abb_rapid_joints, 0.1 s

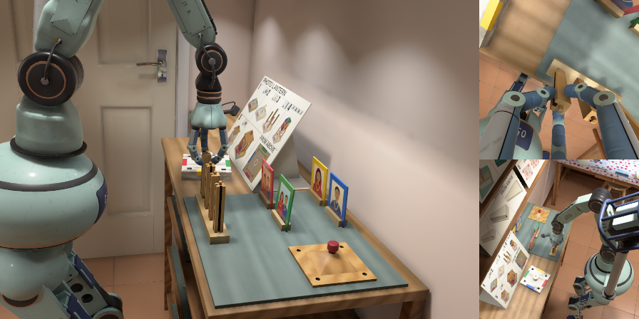R joints 6 12 133 2 28 83, 331 -34 137, 0 0 -100, -1 -100 0, 16, tips 0 -14 146, 15 8 146, -16 8 146. Torso joints 290. Base. Camera 127 -1054 533, 26 90 -35, 97 -25 6
MoveAbsJ [5.7,12.4,133.0,1.5,27.9,83.4], vmax, fine, tool0;
g_MoveTo 16.4;
Set_thumb [0.0,-13.8,145.7];
Set_index [15.3,7.9,146.1];
Set_middle [-15.9,7.8,146.0];
Set_torso [289.6];
Set_base [0.0,0.0,0.0];

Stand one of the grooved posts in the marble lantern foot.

MoveAbsJ [5.1,9.4,132.0,1.2,31.8,84.6], vmax, fine, tool0;
g_MoveTo 2.0;
Set_thumb [0.0,-7.9,143.2];
Set_index [4.1,3.1,140.6];
Set_middle [-3.9,3.8,141.0];
